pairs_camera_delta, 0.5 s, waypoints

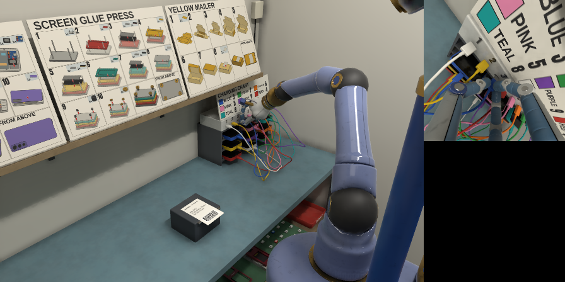R 131 -90 1450, -53 36 77, 39 -70 60, 8, tips 0 -16 146, 5 3 141, -9 10 145. Base. Camera 759, 0 -89 -45

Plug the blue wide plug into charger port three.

position x=-3 y=-1 z=+1 grip=-7 thumb thumb_x=+0 thumb_y=+4 thumb_z=-1 index index_x=+5 index_y=+3 index_z=+3 middle middle_x=+0 middle_y=-6 middle_z=-1 | base forward=+0 left=+0 turn_left=+0.0
